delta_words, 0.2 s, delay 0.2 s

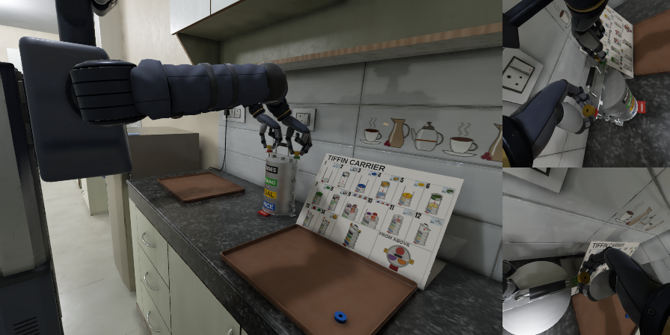R 179 157 949, 0 100 0, 100 0 -7, 19, tips 15 30 124, 24 64 125, 6 65 125, -10 43 56, -22 42 51. L 85 157 1073, 0 100 0, -96 0 28, 19, tips 16 -29 124, 24 -63 125, 6 -64 125, -10 -43 56, -22 -42 51. Base. Camera 426, 1 23 97, 100 -4 0

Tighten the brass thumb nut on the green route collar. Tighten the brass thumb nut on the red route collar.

R near 1 ccw 9 open 3t500498500i500502500m500502500r500500500l500500500 L right 1 up 1 ccw 1 open 3t500502500i500498500m500498500r500500500l501500500 B500500500
